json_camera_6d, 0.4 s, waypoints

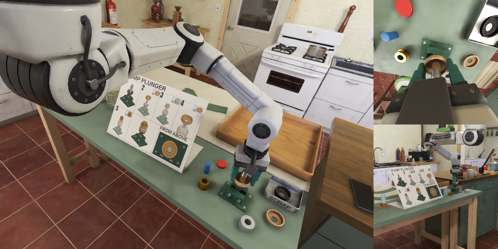R 188 182 658, -10 81 58, 98 19 -9, 56. Base. Camera 609, 11 -81 -58
{"arm": {"position": [0.188, 0.182, 0.658], "rotation": [0.186, -0.559, 0.808, 0.977, 0.189, -0.094], "gripper": 0.056}, "base": [0.000, 0.000, 0.000]}

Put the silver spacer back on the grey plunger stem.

{"arm": {"position": [0.188, 0.183, 0.659], "rotation": [0.187, -0.559, 0.808, 0.977, 0.189, -0.095], "gripper": 0.067}, "base": [0.000, 0.000, 0.000]}
